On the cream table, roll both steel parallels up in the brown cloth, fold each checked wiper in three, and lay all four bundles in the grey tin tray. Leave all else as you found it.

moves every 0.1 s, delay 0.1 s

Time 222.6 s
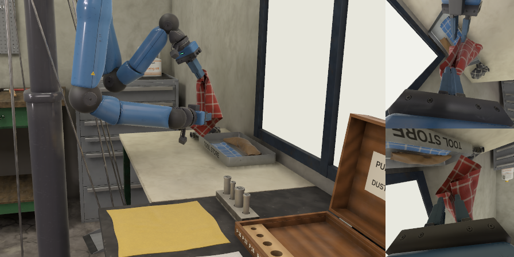C513 R514582651549514586413500550026e419550563 L509544657553584514428535560002e424550669

hold
hold
R500500499500501499474
hold
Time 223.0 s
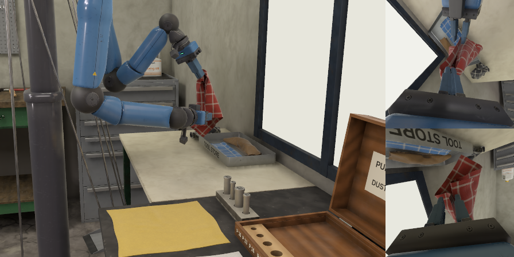C513 R515582652549514586413500549026e420551563 L509544657553584514428535560002e424550669

R500500500500500500500
hold
hold
hold
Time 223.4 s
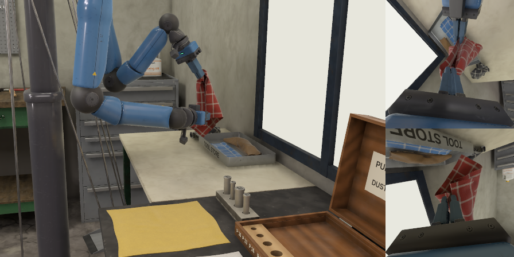C513 R515582652549514586413500550002e420551563 L509544657553584514428535560002e424550669

hold
hold
hold
hold
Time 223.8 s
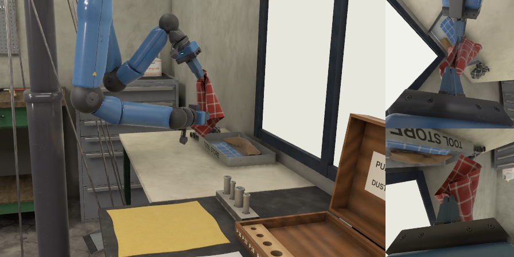C513 R515582652550514586413500550002e420551563 L509544657553584514428535560002e424550669

hold
hold
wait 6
R499503502500502502500 L500499501501501500500
R498506504499505503500 L500499501502503501500
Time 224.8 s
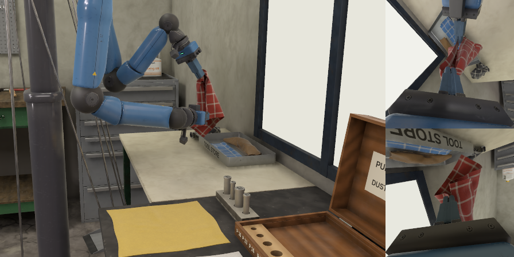C513 R515582652550514586414500550002e420551563 L509544657553584514428535560002e424550669

R496506504498507503500 L499500501503505501500
R496505504498509502500 L499500501503506501500
R496505504499510502500 L499500502504506501500
R496504502499510502500 L499500502505507501500
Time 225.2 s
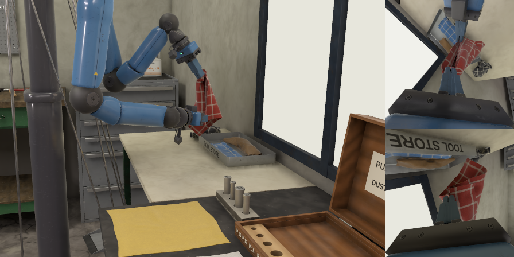C513 R513585654558517580419498559002e419550560 L509544657553584514432532566002e423550669

R496502499498511501500 L500501502505508501500
R496500496499512499500 L500501503505508502500
R497497494500512499500 L499500503505508502500
R498494492500512498500 L499500503506509501500
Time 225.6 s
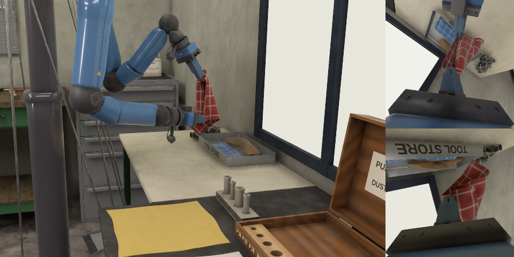C513 R511586653572519567432498573002e420550556 L508545659552584514441524577002e423550669

R500493489500512498500 L499501503506509502500
R502491487501513498500 L499501503506509502500
R505490486501513497500 L499501502506509502500
R508489484501512497500 L499502503506509502500
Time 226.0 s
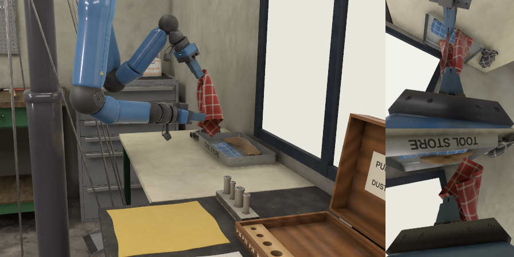C513 R512582648584516552447499585002e422549553 L508545660553584515452515586002e422550670

R511488483500511497500 L499502503505509502500
R511488484499511497500 L499501503505509502500
R511488485498510498500 L499501503506509502500
R510488486496509498500 L499502503506509502500
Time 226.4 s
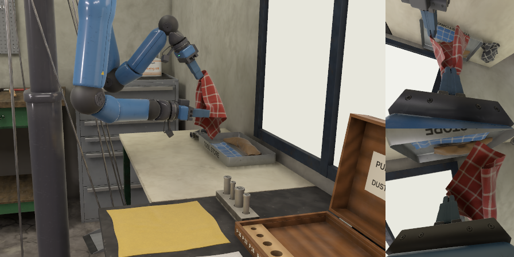C513 R516577641592513538462502592002e423549552 L508546661552584514464506593002e421551671

R508489487493508499500 L499503504506509502500
R507490489492507500500 L499503504506510502500
R506491491490505501500 L498503504506510502500
R505492493488504503500 L498502504506510503500
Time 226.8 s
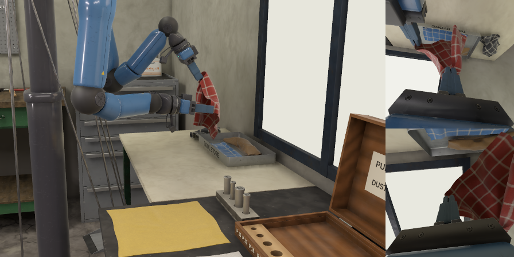C513 R519573636595515527472510595002e423549553 L508547663552584515477498597002e420551671

R503493495488503504500 L499502504506511503500
R501494497487501504500 L499503504506511502500
R500495499486499505500 L498503505506510502500
R499496500485497505500 L498502504506510502500
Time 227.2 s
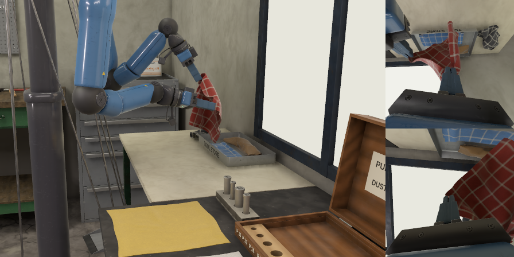C513 R520570633595527519473529592002e423550554 L507549665551585514495486599002e419551672

R497497502484495505500 L498503504507511503500
R495497503484493506500 L498503504507511503500
R494497504485492506500 L499503504506510502500
R494498504485491506500 L499502504506510502500
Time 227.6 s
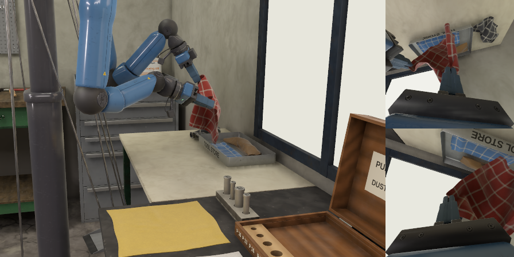C513 R519568634590538519464544582002e424550555 L506550667551585514510478597002e417551673

R493499504485490505500 L499502503506511503500
R493499504486490505500 L499502503506511503500
R493500503487491505500 L499502503506510502500
R493501501487491505500 L499502503506510502500
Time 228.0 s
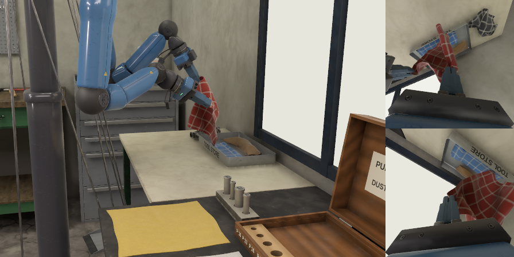C513 R516568636582552522447557562002e425550557 L506551668550586514529468590002e416551673

R494502499487492505500 L499501503506511502500
R496501498487493505500 L499502503506511503500
R497499498487492505500 L499503503506511503500
R498498498487492505500 L499503503506512503500
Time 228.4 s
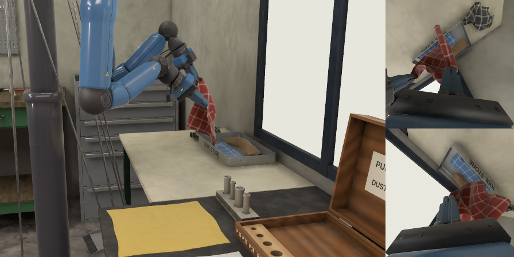C513 R513568636575563520435563543002e426551559 L506552670549586514544461581002e416552674

R500497498488492505500 L499504503506512503500
R500495499489492506500 L499505503506512503500
R500494499489492506500 L499505503507513504500
R501492499489491505500 L499504502507513504500
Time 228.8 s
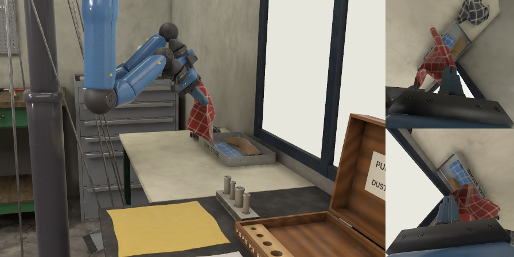C513 R513567635566573517425562523002e429552565 L505554671548587513560457567002e415552674

R502491500490490505500 L499504502506513503500
R502490499491490506500 L499505502506512503500
R502489499491491505500 L499505502505511504500
R501489499492491505500 L499505502505511504500
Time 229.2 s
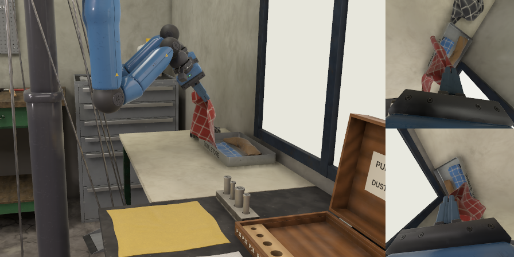C513 R514563635557581515418557502002e434552571 L505556672546588513574454549002e414552674

R501489499493491505500 L499505502505511503500
R502489498494492504500 L499504502505510503500
R502490498495493503500 L499503502504509502500
R502491498496494503500 L500503501503508502500
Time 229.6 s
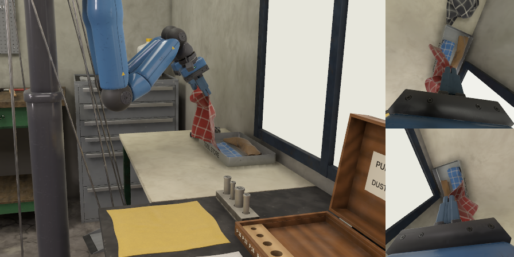C513 R514558634550586514415552487002e439552577 L505558673544589512582455535002e414552674

R502493497496495503500 L500503501503506502500
R501494498497496502500 L500502501502504501500
R500497499498498501500 L499501500501503501500
hold
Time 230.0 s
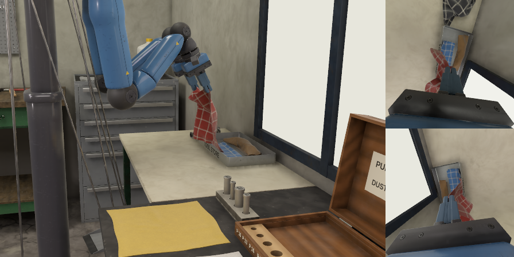C513 R515555633545588513415547477002e443551581 L505560673543590512586456524002e414552675

L500499500
hold
hold
hold
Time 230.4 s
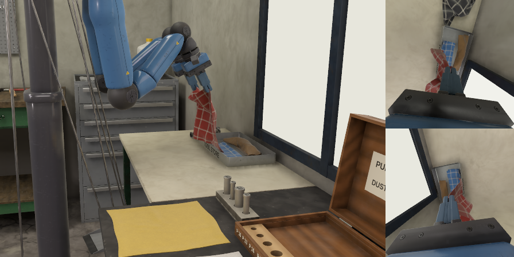C513 R515555633545588512415547477002e444551581 L504560673542590512587456523002e414552675

hold
hold
hold
hold
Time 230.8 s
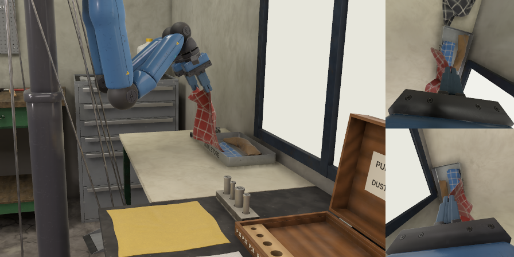C513 R515555633545588512415547477002e444551581 L504560673542590512587456524002e414552675

hold
hold
hold
hold
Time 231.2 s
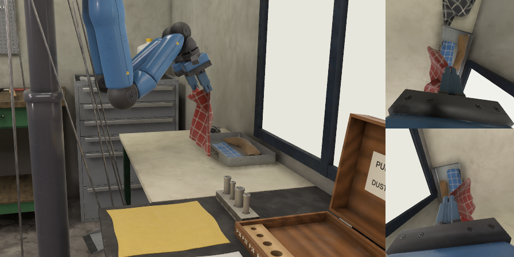C513 R515555633545588512415547477002e444551581 L504560673542590512587456524002e414552675

hold
hold
hold
hold
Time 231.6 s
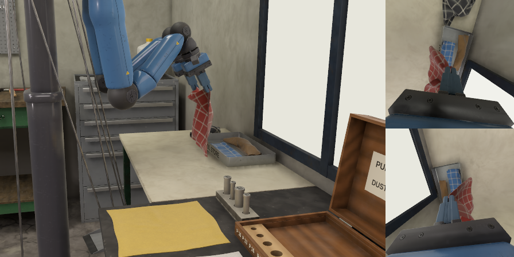C513 R515555633545588512415547477002e444551581 L504560673542590512587456524002e414552675

hold
hold
hold
hold
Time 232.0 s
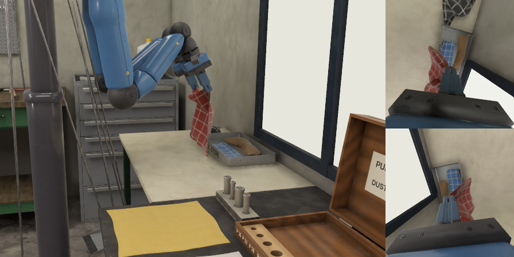C513 R515555633545588512415547477002e444551581 L504560673542590512587456524002e414552675

hold
hold
hold
hold
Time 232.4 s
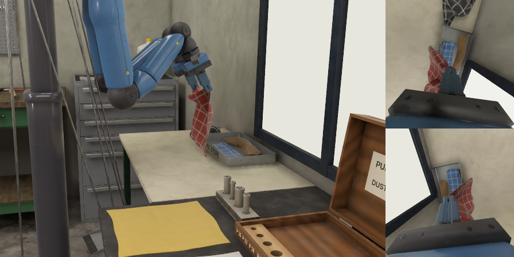C513 R515555633545588512415547477002e444551581 L504560673542590512587456524002e414552675

hold
hold
hold
hold
